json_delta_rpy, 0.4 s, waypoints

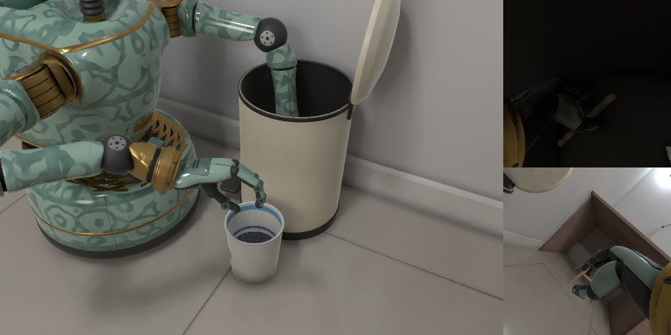R 458 -158 350, 52 23 -82, 77 30 57, 30, tips 13 18 104, 18 61 105, 3 60 106. L 410 157 38, -2 11 -99, -68 73 10, 31, tips 13 -17 105, 18 -60 105, 4 -62 105. Camera 710 -597 839, -37 67 -64, 88 48 0

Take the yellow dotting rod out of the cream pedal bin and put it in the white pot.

{"right": {"position": {"x": 0.2, "y": 0.3, "z": -0.1}, "rotation": {"roll": 0.2, "pitch": 0.0, "yaw": 0.1}, "grip": 0.37, "thumb": {"thumb_x": 0.2, "thumb_y": -0.2, "thumb_z": -0.2}, "index": {"index_x": -0.1, "index_y": -0.7, "index_z": 0.0}, "middle": {"middle_x": 0.0, "middle_y": -0.1, "middle_z": 0.0}}, "left": {"position": {"x": -1.1, "y": 2.0, "z": -3.2}, "rotation": {"roll": 0.0, "pitch": 0.7, "yaw": 0.9}, "grip": 0.23, "thumb": {"thumb_x": 0.1, "thumb_y": -7.3, "thumb_z": -0.4}, "index": {"index_x": 0.0, "index_y": 3.2, "index_z": 0.3}, "middle": {"middle_x": 0.0, "middle_y": 7.8, "middle_z": 0.0}}}
